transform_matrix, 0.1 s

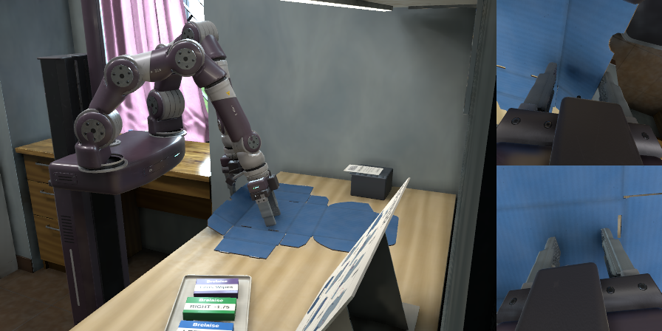R 497 -47 19, 33 2 -95, 6 -100 0, 60. L 373 70 41, 13 10 -99, -99 -1 -13, 61. Base. Camera 797 -1186 535, -29 91 -30, 95 30 -2
right matrix: 0.944 0.063 0.325 0.497 0.060 -0.998 0.021 -0.047 0.326 -0.001 -0.945 0.019; gripper: 0.060
left matrix: 0.019 -0.991 0.134 0.373 -0.995 -0.006 0.098 0.070 -0.097 -0.135 -0.986 0.041; gripper: 0.061
base: 0.000 0.000 0.000

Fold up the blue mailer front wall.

right matrix: 0.949 0.066 0.308 0.493 0.063 -0.998 0.020 -0.049 0.309 0.001 -0.951 0.010
left matrix: 0.019 -0.991 0.134 0.387 -0.999 -0.012 0.048 0.070 -0.046 -0.134 -0.990 0.057; gripper: 0.050
